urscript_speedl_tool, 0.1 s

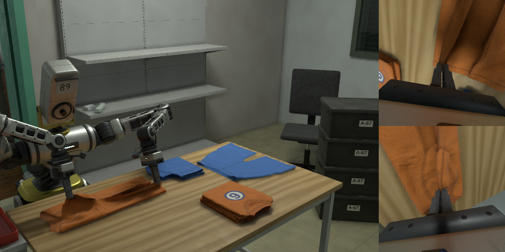R -454 697 1325, 24 93 -28, 60 -37 -70, 4. L -139 731 1519, 24 93 -29, -60 37 70, 4. Base. Camera 778, 0 30 95, 100 0 0

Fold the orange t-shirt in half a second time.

speedl(in_tool([-0.002, -0.064, 0.057, -0.07, 0.00, 0.01]), a=5) # right
rq_move(242) # right
speedl(in_tool([0.001, 0.029, 0.016, 0.12, -0.03, 0.02]), a=5) # left
rq_move(241) # left
set_base([0.000, 0.000, 0.00])
